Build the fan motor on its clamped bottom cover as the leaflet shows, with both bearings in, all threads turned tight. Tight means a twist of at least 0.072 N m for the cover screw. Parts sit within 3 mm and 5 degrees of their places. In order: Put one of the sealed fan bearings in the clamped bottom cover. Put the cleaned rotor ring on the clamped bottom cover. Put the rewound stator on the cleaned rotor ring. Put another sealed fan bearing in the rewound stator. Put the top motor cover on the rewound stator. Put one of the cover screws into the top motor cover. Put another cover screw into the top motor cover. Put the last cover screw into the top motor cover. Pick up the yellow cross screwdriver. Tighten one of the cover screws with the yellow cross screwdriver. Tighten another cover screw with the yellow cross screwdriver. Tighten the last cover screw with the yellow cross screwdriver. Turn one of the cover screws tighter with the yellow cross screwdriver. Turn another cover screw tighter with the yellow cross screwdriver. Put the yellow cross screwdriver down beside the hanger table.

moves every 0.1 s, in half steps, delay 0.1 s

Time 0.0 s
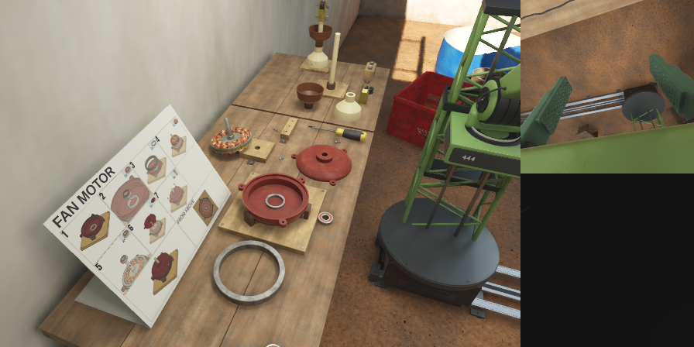C541 R647618268500600500407500537104e668522376

hold
B500501497
B500503490
B500507480
B500511469
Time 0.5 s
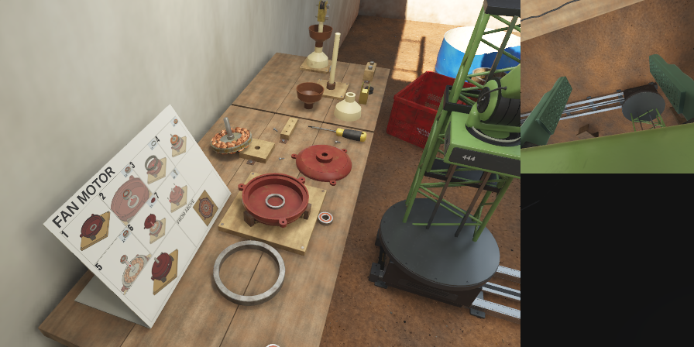C541 R641618269500600500408500540104e665522377

B499514459
B499517450
B498520442
B496523435
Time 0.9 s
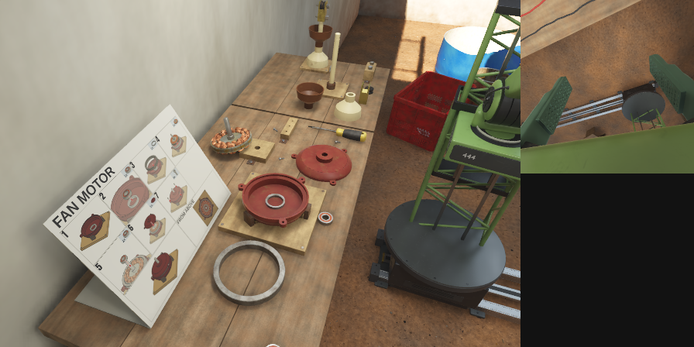C541 R614618276500600500415500553104e653522380

B495526429
B494528425
B492528422
B490528420
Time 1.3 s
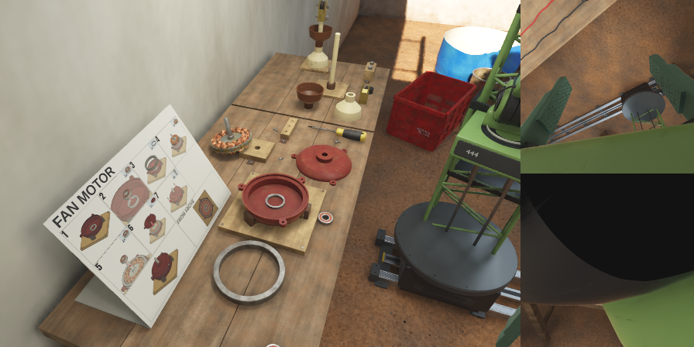C541 R576618298500600500429500570104e638522390

B488528419
B486527420
B485525422
B485523426
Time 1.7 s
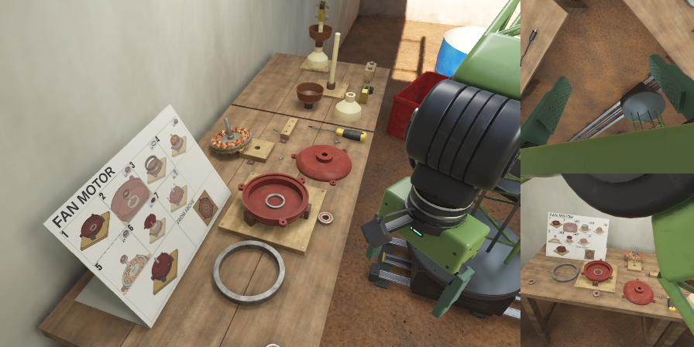C541 R544618332500600500448500585104e625522407

B485520431
B485517437
B487515444
B488512453
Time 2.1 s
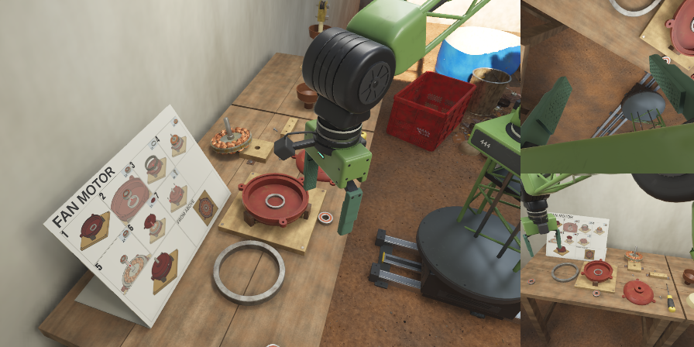C541 R525618367500600500465500594104e619522425

B490508462
B493506472
B495504482
B497502492
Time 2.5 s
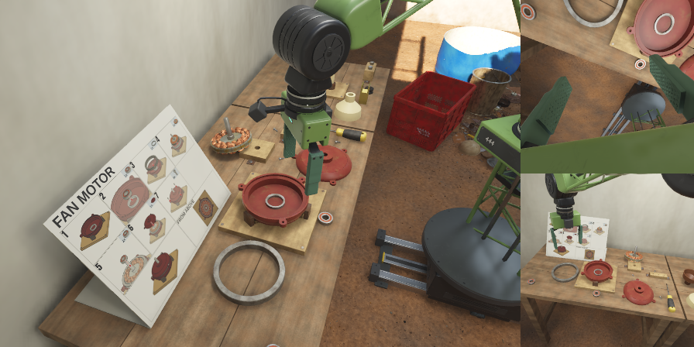C541 R519618384500600500473500596104e618522433

hold
hold
hold
hold
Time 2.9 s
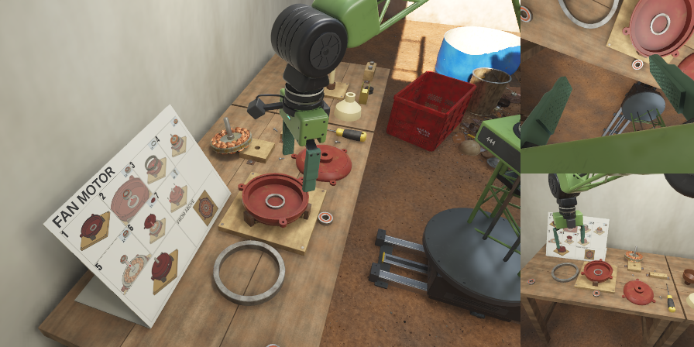C541 R518618385500600500474500596104e618522434

hold
R516500519500514500460
R535504537500528500460
R549522555500538500460
R552550560500542500460
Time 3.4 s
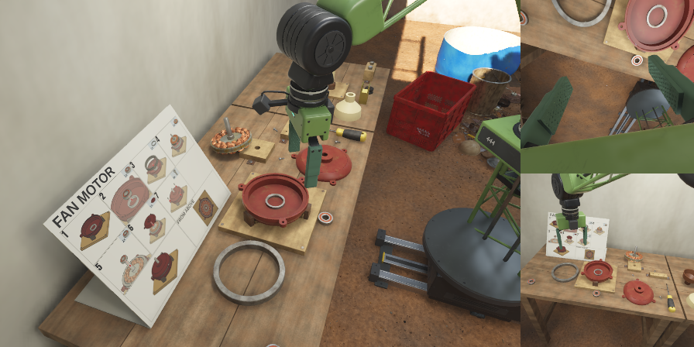C541 R523619390500600500487500599090e622516438

R552572560500540500500
R549576557500534500500
R543586548500530500500
R538592541500528500500
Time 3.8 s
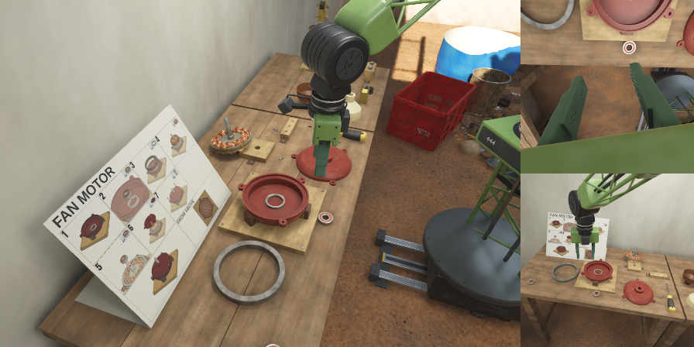C541 R534634403500600500515500599056e625512444

R533596536500524498500
R527600531500520498500
R520602526502516500500
R516602519502512500500
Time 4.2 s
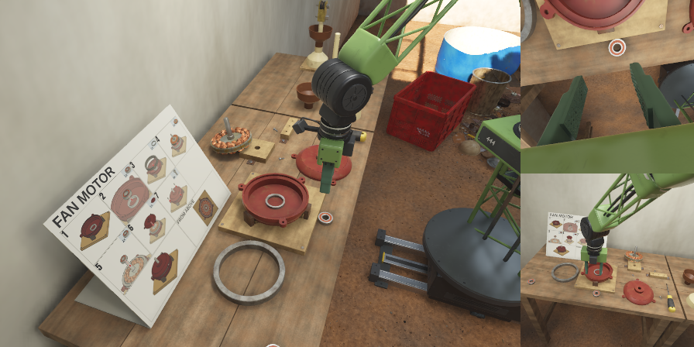C541 R541655410500600500532500595056e620517444

R511598512500508500500
R508588508500506500500
R505566503
R502542500
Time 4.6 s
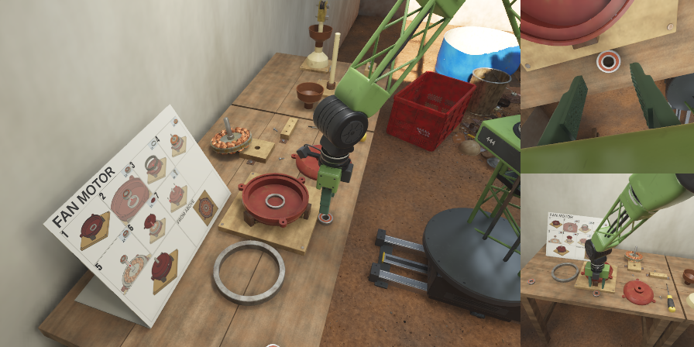C541 R543676413500600500537500593056e611525441

R500518500
R500506500
hold
hold
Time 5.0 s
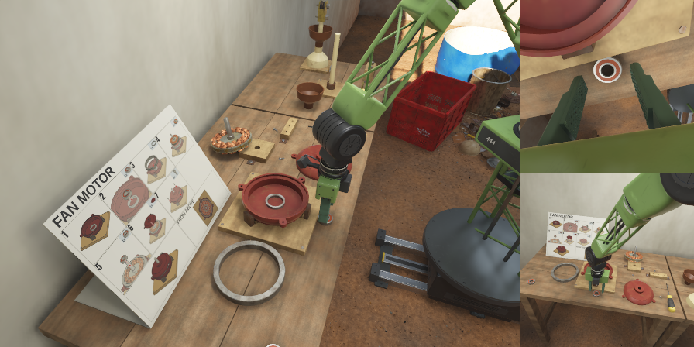C541 R543679413500600500537500593056e610526440

R500516500
R500530500
R500534500
R502526500
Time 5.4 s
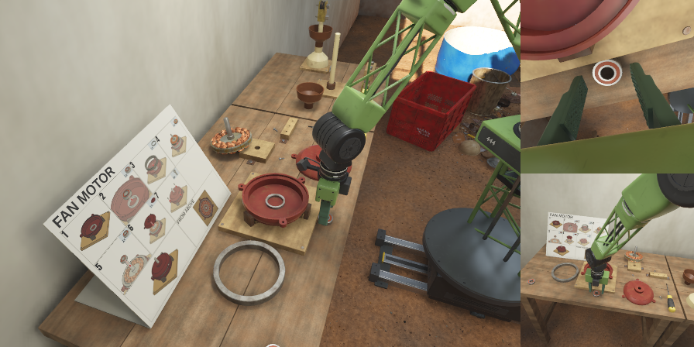C541 R543683413500600500537500593056e608529439

R500516500
hold
hold
R500500500500500500460
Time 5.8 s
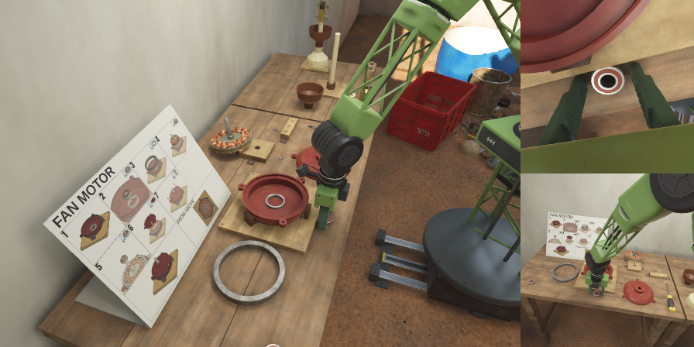C541 R543686413500600500537500593056e607530439

R500500500500500500460
R500500500500500500460
R502500500500500500460
R500500500500500500490
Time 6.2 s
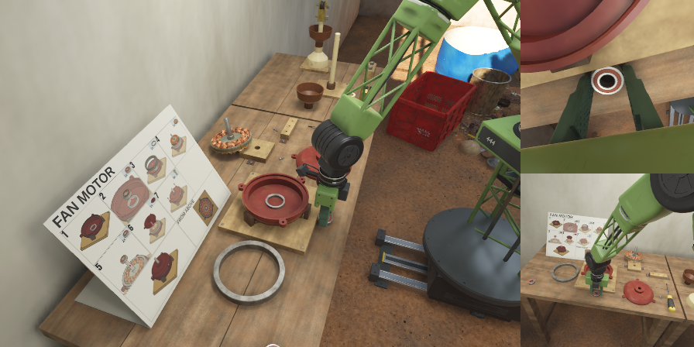C541 R543686413500600500537500593039e607530439

R500500500500500500490
R500500500500500500490
hold
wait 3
R502476500
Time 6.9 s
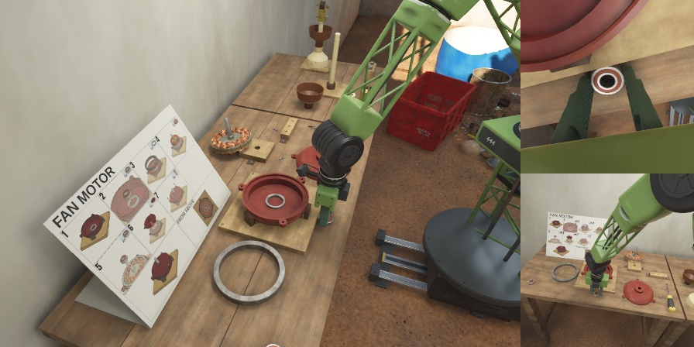C541 R543686413500600500537500593038e607530439

R505452497
R516432490
R515430486
R481434498
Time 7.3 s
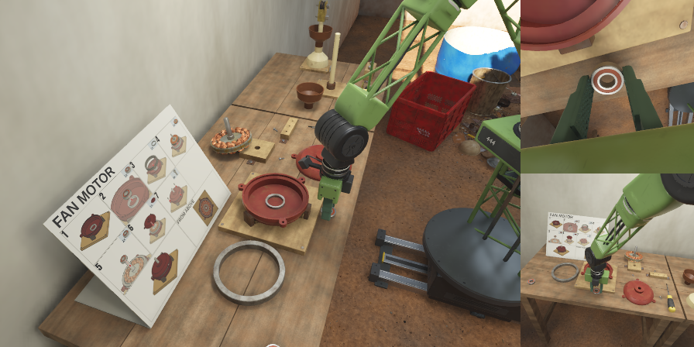C541 R545678412500600500537500593038e612525440

R435446512
R409466522
R403478526
R402490530
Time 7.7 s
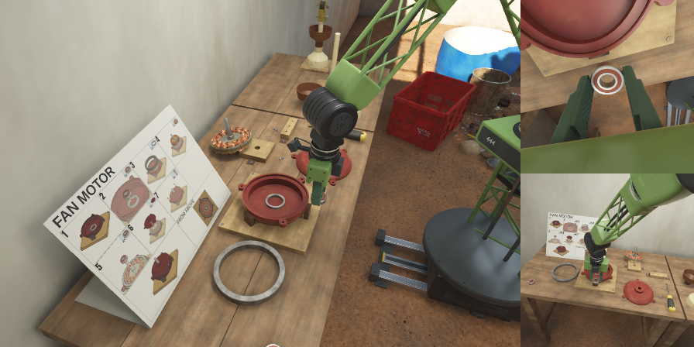C541 R534666413501600500537500593038e612523444

R405502531
R420518528
R439528522
R466534512
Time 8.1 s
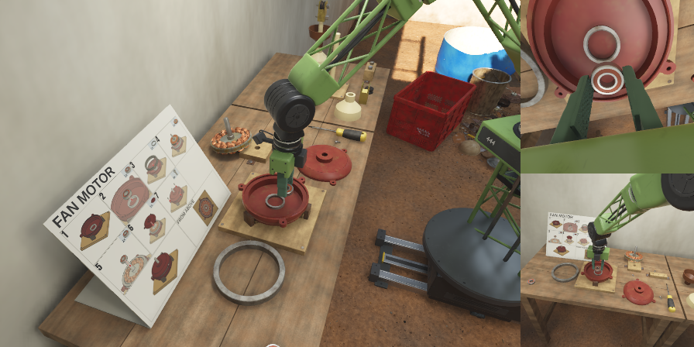C541 R513667420501600500537500593038e599535448

R489536505
R500522500
hold
hold
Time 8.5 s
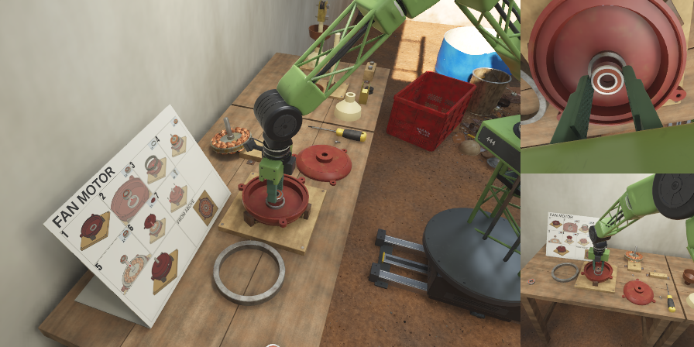C541 R510673421500600500537500593038e597538448

hold
R500510500
R500518500
R500520498
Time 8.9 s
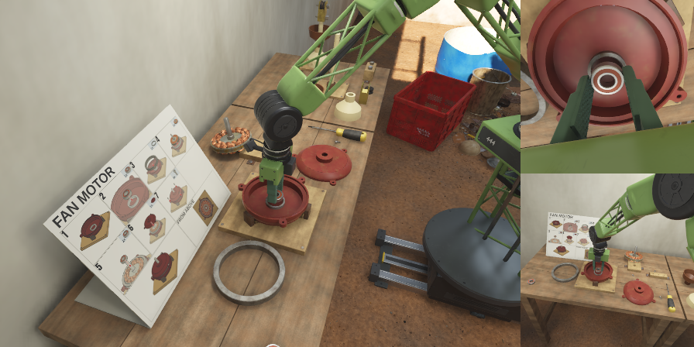C541 R510674421500600500537500593038e596539448

R500514500
R500508500
hold
hold
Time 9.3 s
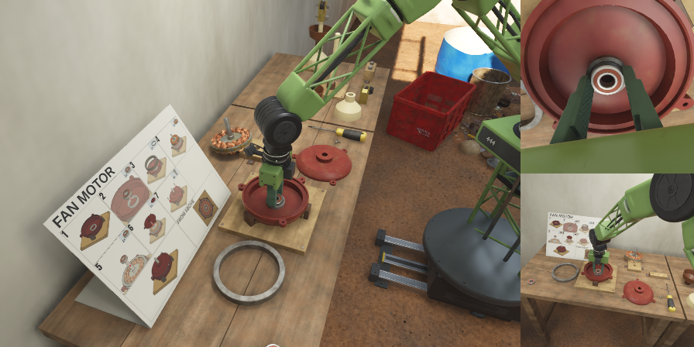C541 R510677421500600500537500593038e595540447

hold
R500500500498500500510
R500500500498500500508
R500500500500500500500
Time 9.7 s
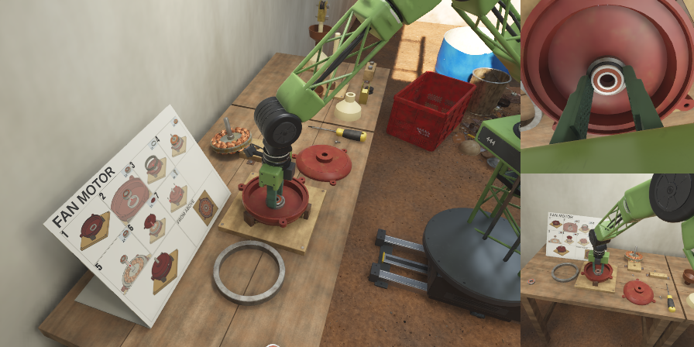C541 R510677421500600499537501593046e595540448

hold
hold
R500500500
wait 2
R500470500
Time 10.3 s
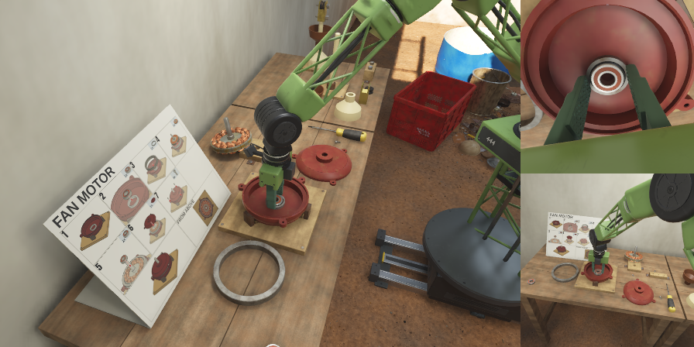C541 R510677421500600500537500593046e595540447

R499442494500498500476
R495436468500490500500
R490456437500478500500
R486480411500470500500
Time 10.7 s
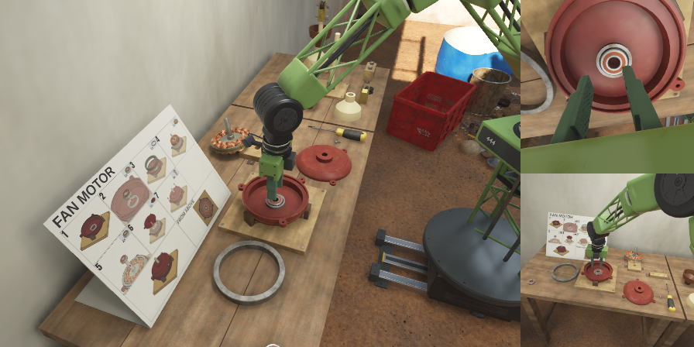C541 R509666416500600500532500595032e599536447

R483494397500468500500
R480512390500468500500
R482516389500468500500
R484516391500468500500
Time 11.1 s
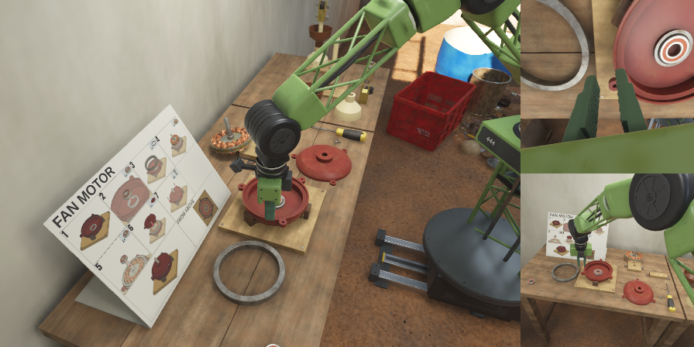C541 R505666392500600500506500600022e597545432

R482522391500468500500
R482526393498470500500
R483530395498470500500
R484536401498470502500
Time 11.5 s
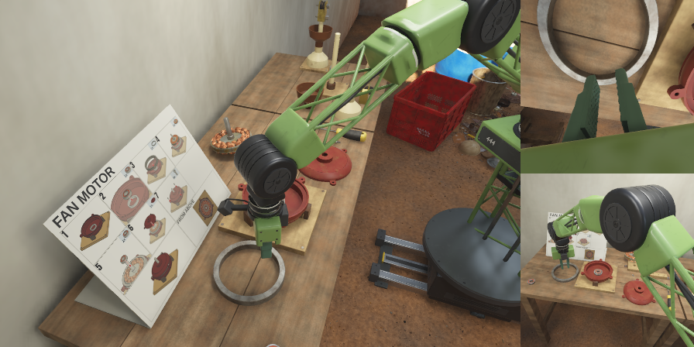C541 R502670371501600500486500599022e595555421

R487542413500474502500
R489538441500482500500
R495534466
R497518488498496500500
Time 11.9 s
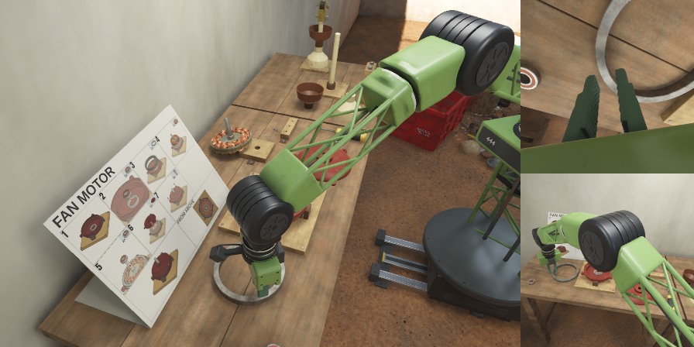C541 R500679355501600500470500595022e591572409

R499506496
hold
hold
R500520500
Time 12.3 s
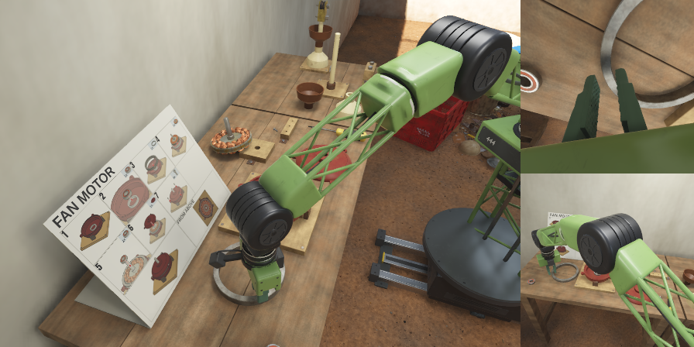C541 R500680354500600500468500595022e591572409

R498536500
R498544500
R500534500
R500520500
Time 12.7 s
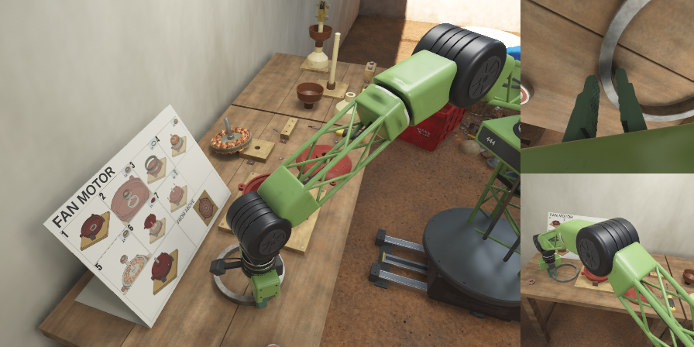C541 R499688354500600500469500595022e590576408

hold
R500502500500502500478
hold
R500502500500500500500
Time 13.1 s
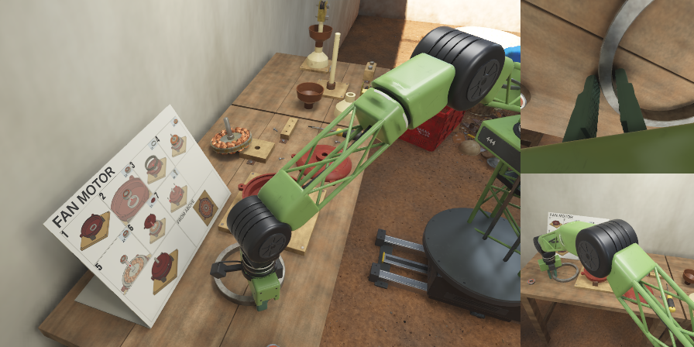C541 R499689354500600500469500595014e590577408

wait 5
R500500500
hold
hold
hold
R502482498487498497500
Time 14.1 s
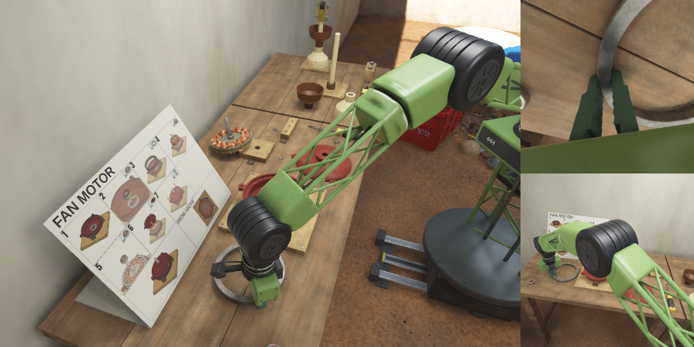C541 R499689354500600500470500595013e590577407

R503462493474498492500
R501446496465500489500
R499446496465500489500
R500444500462500488500
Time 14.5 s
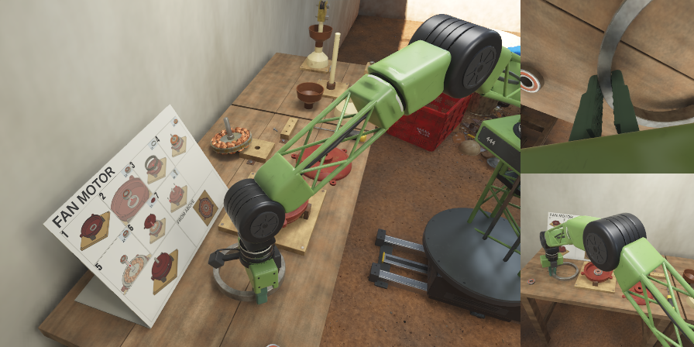C541 R500682353506598481470520593013e588570416

R499442504462500488500
R496440509462500488500
R494436511464500487500
R494428518465500489500
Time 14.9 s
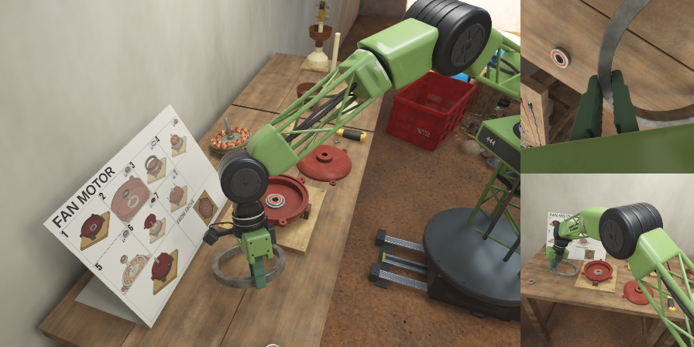C541 R500672354514590458472544586013e587566424

R494420518467500491500
R489416507480500494500
R489420496493500497500
R504426526
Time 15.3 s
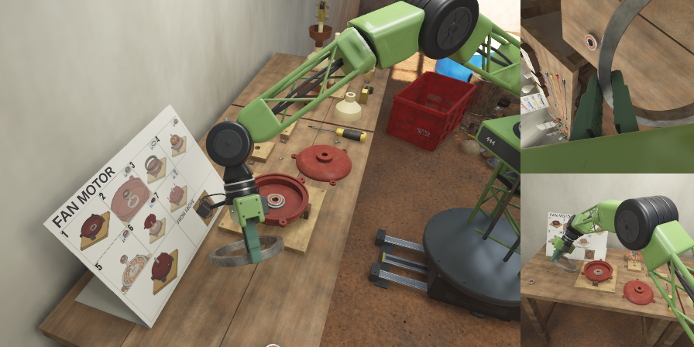C541 R498655356520576439477565573013e585562433

R518432572
R526446601
R531462602
R534474605
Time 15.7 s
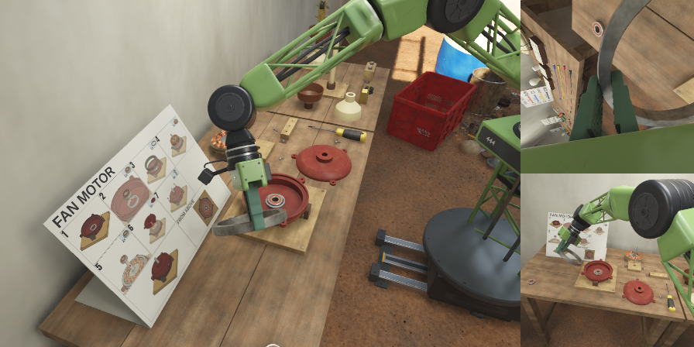C541 R501643371520576438477565572013e591547445

R536480607
R536488609
R536496605
R533502595
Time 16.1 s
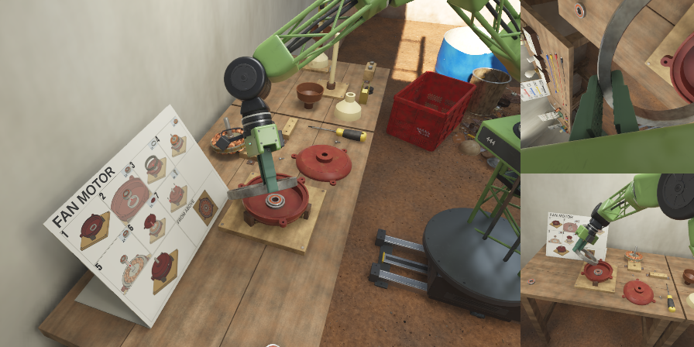C541 R508640390520576438477565572013e595538455

R530508579
R520516555
R511520530
R505514511
